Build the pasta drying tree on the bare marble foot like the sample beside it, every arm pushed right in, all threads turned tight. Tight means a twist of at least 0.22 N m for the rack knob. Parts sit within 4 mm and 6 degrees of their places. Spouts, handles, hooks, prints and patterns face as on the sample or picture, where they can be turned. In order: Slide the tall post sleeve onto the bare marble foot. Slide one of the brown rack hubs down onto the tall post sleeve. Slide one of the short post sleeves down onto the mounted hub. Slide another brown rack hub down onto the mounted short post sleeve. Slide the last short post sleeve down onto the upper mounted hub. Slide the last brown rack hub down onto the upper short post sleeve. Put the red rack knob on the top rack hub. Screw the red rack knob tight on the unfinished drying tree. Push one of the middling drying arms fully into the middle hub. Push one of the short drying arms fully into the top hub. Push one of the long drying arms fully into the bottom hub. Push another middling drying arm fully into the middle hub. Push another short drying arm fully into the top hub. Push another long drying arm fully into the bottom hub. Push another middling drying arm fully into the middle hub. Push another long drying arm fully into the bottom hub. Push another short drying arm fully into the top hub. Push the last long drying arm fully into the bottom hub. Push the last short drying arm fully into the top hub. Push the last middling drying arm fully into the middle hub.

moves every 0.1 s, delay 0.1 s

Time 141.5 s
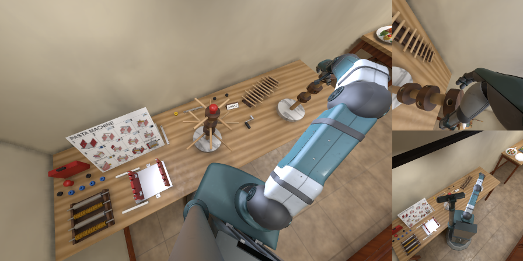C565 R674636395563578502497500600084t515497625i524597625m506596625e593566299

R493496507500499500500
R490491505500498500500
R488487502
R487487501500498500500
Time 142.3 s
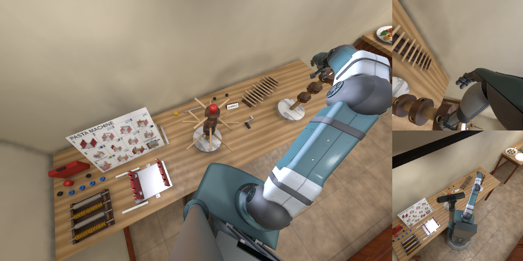C565 R662629400562578506490500600084t515497625i524597625m506596625e588561298

R451486521500492500500t500511500i500488500m500488500
R450487522500492500500t500511500i500495500m500494500
R450488523500492501500t500503500i500495500m500495500
R454490521500493501500t500503500
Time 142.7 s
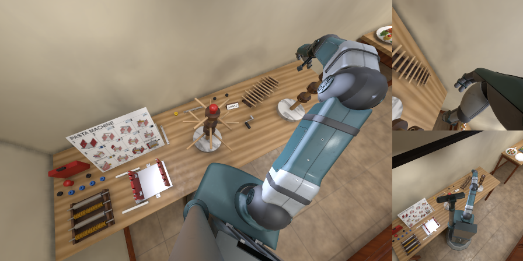C565 R641623410561578513479500598060t515510625i524585625m506584625e580557300

R460490518500494501500t500500499i500499500m500499500
R473492512500496501500t500506499i499497500m500497499
R485496507500498500500t500502500m500498500
R493499503500499500500t500507500i499494500m500495499
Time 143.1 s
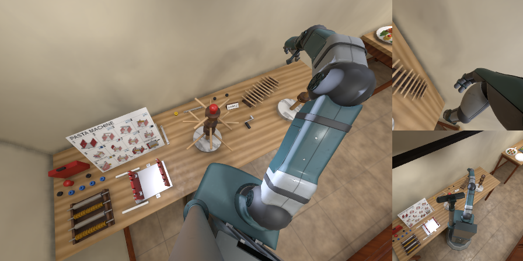C565 R627619417559579518471500596054t515513624i524582625m506581625e574556301

Rt500499500i501500500m500501500
Rt500498500i500501500
hold
B500500499
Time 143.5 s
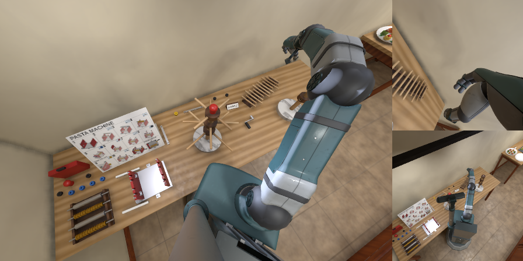C565 R625619417559579518471500596052t515513624i524580625m506581625e573556301

Ri500501500 B500500489
B500500472
R502500499 B500500455
R503500499 B500500446
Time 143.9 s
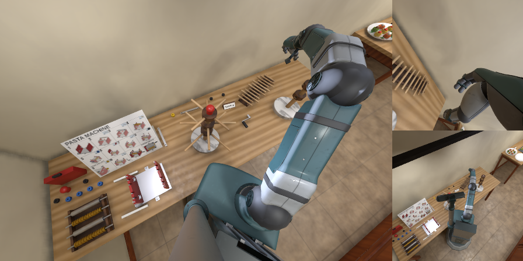C565 R626619417559579518471500596054t515512624i523581625m506581625e572556302

B500500446
B500500454
B500500469
R499500500 B499500488
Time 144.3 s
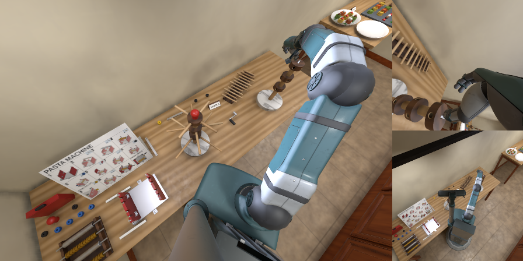C565 R626619417559579518471500596054t515512624i523581625m506581625e572556302

R498500500 B493500499
R498499500 B483500502
B472500502
B461500501
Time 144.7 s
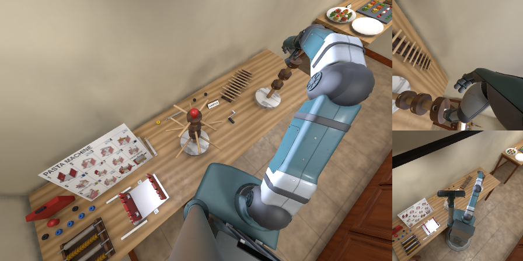C565 R625620417559579518471500596054t515512624i524581625m506581625e574556302

B452500501
B445500501
B440500501
B436500500
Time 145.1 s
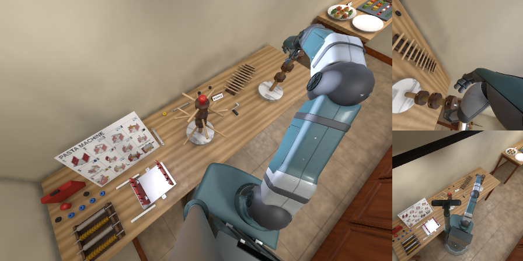C565 R625619417559579518471500596054t515512624i524581625m506581625e575556304

B435500500
B436500500
B439500501
B443500501
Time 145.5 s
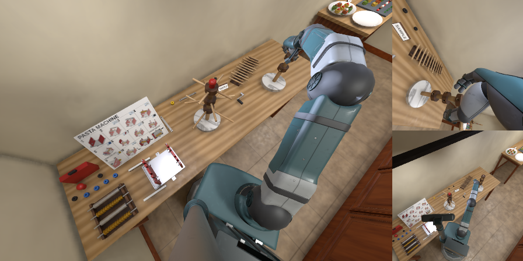C565 R625619417559579518471500596054t515512624i524581625m506581625e575556305

B450500501
B459500500
B469500500
B479500500
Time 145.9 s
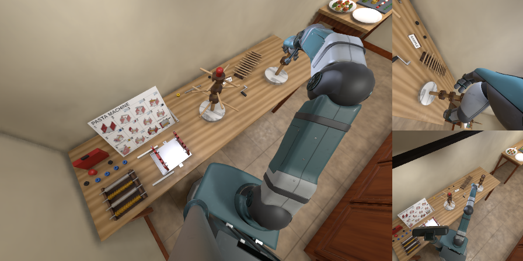C564 R625619417559578518471500596054t515512624i524581625m506581625e574556303

B491500500
B498500503
B501500511
B501500520
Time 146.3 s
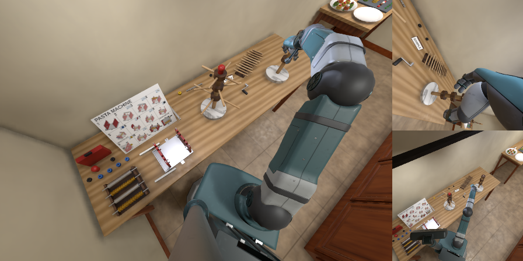C565 R625619417559579518471500596054t515512624i524581625m506581625e573556301

R498499499 B500500529
B499500537
R499500500 B500500545
B500500552
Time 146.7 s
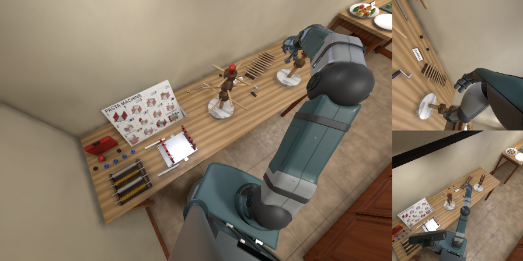C565 R625619417559579518471500596054t515512624i524581625m506581625e574556301

B500500558
R499500500 B500500564
R499499500500500500500 B500500569
B500500574
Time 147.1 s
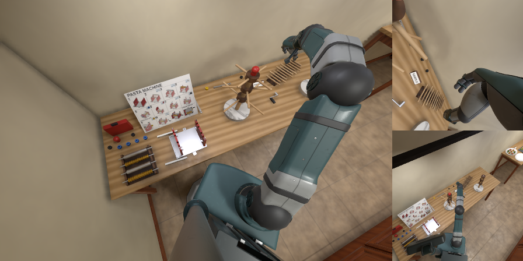C565 R625619418559579518470500596054t515512624i524581625m506581625e575556301

B500500577
R499500500 B500500579
B500500580
B500500581
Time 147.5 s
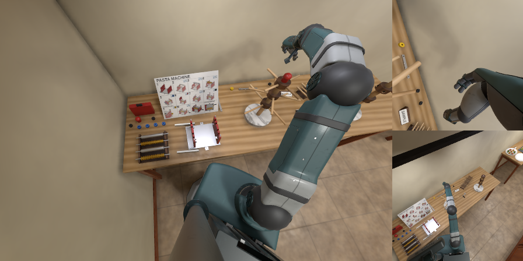C565 R625619418559579518470500596054t515512624i524581625m506581625e575556300

B500500581
B500500579
B500500576
B500500572
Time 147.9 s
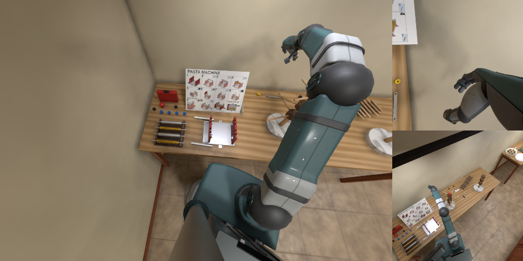C565 R625619418559579518470500596054t515512624i524581625m506581625e575556300

B500500567
B500500563
B500500557
R501500499 B500500550
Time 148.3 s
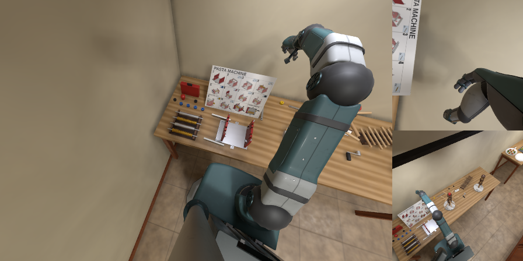C565 R625619418559579518470500596054t515512624i524581625m506581625e575556301

B500500542
B500500535
B500500526
R501500500 B500500518
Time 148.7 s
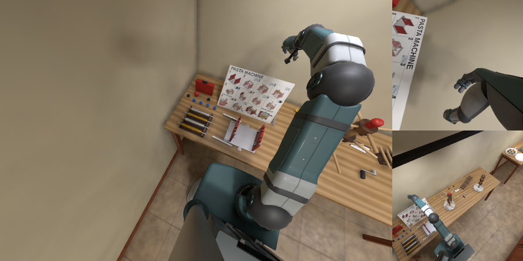C565 R625619417559579518471500596054t515512624i524581625m506581625e574556301

R502500500 B500500509
hold
hold
hold
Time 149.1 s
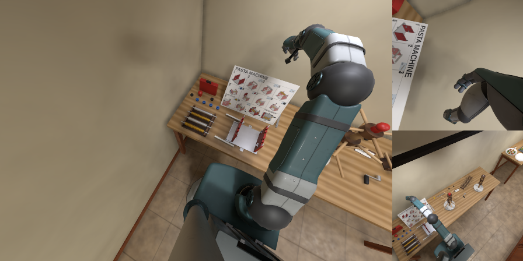C565 R625619417559579518471500596054t515512624i524581625m506581625e573556301

R499500500
R495503500500499500500
R488507500500498500500
R475514500500497500500
R464520500500495500500
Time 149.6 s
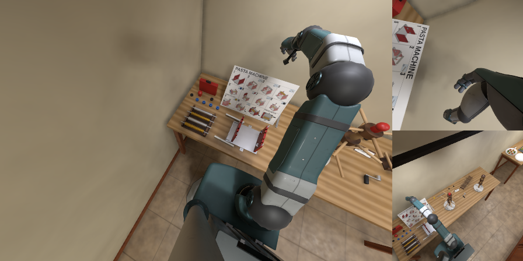C565 R623621417559579519469500595054t515512624i524581625m506581625e572555301

R456524499500494500500
R453525499500494501500
R452526500500493501500
R451526501499493500500
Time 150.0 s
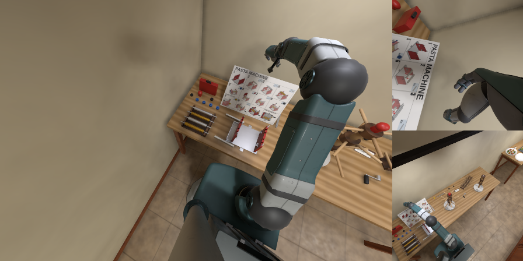C565 R605631418557579524461500592054t515512624i524581625m506581625e566553301

R450526501499492500500
R451526501500493501500
R452527501500493501500
R452528502499493501500
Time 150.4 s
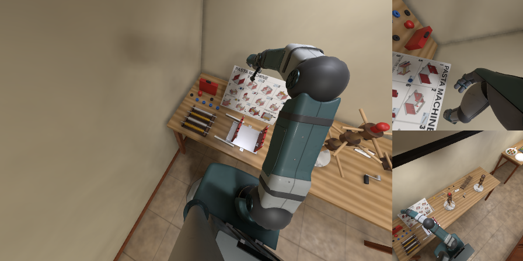C565 R584642418553579530451500587054t515512624i524581625m506581625e560554304

R453528504499493501500
R453529504500493501500
R453530505500493501500
R454531506500493501500
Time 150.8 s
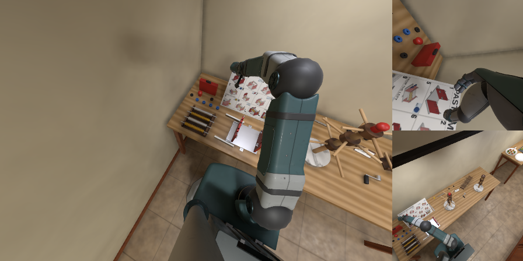C565 R563655420549580535442500582054t515512624i524581625m506581625e553559309

R455531507500493501500
R455531507499493501500
R455530507500493501500
R454530506500493501500
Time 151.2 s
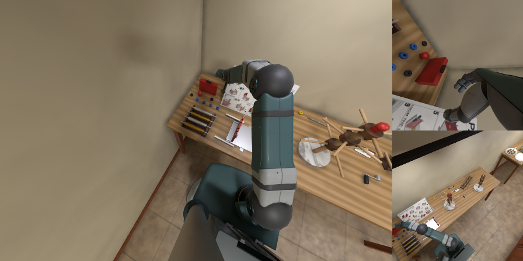C565 R544669423545581539434500575054t515512624i524581625m506581625e545568315

R454530506499494501500
R454530507499494501500
R454530507500493500500
R455529506500494500500
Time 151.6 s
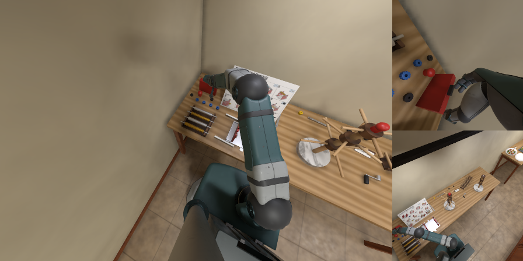C565 R522684427540582542427501568054t515512624i524581625m506581625e534584321

R459526505500495501500
R466523504500496501500
R479517502
R490510501501499500500
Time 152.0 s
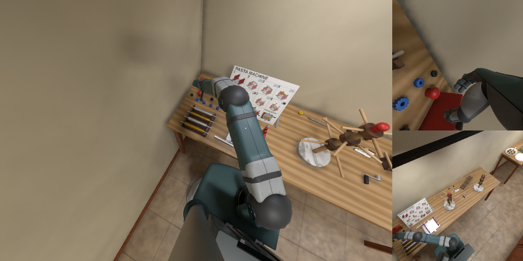C565 R507694430536582544422501563054t515512624i524581625m506581625e529595323

R495504500501499500500
R498501499
R499500499
hold
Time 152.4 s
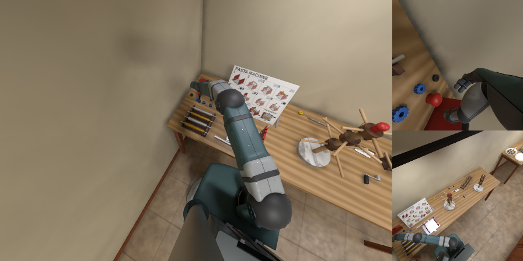C565 R504697430535582545421500562054t515512624i524581625m506581625e528598323

R500501500
R500507502
R500516504
R501524507
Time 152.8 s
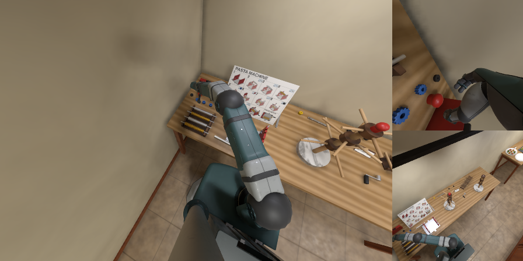C565 R504699431535582545421500562054t515512624i524581625m506581625e527600324

R503528510500501500500
R505529511
R505527511500501500500
R505520509500501500500
